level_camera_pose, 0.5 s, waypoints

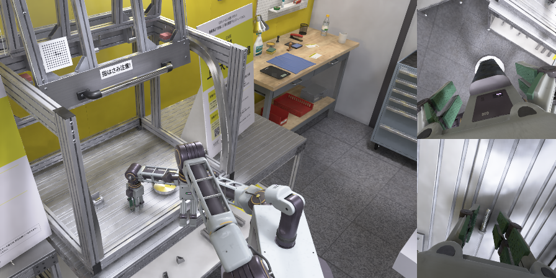R -313 1523 1540, -2 100 2, 74 3 -67, 40. L -19 931 919, 0 100 0, -2 0 100, 112. Camera 1555, 3 57 82, 100 -5 0
R422881635498600502574503433040 L495733480500600500498500600112

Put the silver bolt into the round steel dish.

R421885635498600503574503433040
